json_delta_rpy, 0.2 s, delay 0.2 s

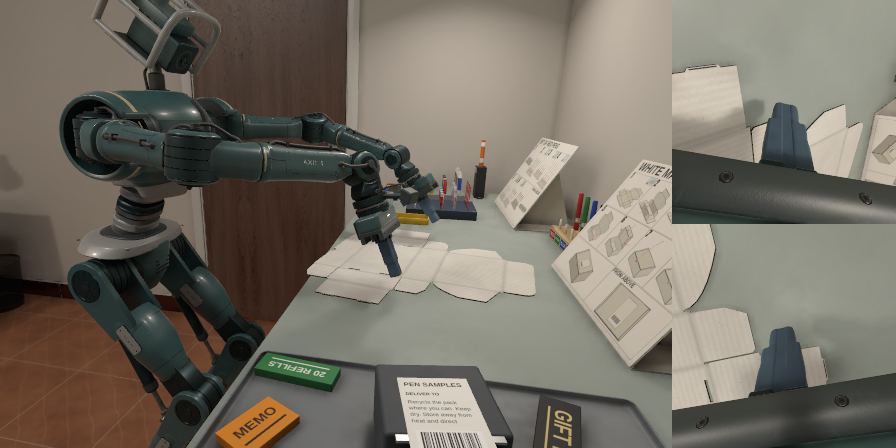R 646 -194 863, 37 -9 -93, -19 -98 1, 0. L 723 248 862, 57 -12 -82, 74 -35 57, 0. Base. Camera 699 -957 1165, -21 94 -27, 98 22 1

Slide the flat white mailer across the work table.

{"right": {"position": {"x": 0.1, "y": -0.7, "z": -15.8}}, "left": {"position": {"x": 0.5, "y": 0.4, "z": -16.4}}}
